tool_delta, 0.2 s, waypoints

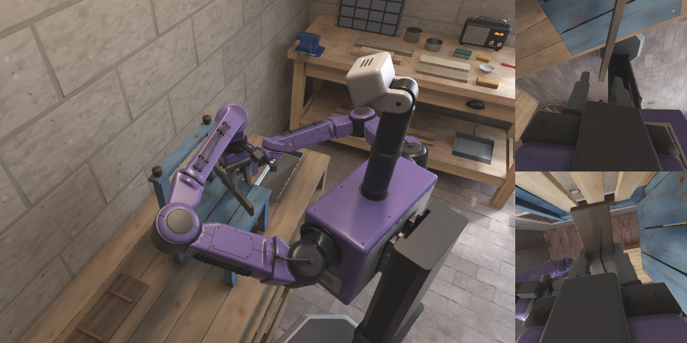R -102 882 897, -74 2 -67, 2 100 0, 39. L -48 798 785, 9 98 -15, 84 0 54, 36. Base. Camera 1196, 0 69 72, 100 0 0

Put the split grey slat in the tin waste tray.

R518515451487508510490 L498501490500500500500 B500500500
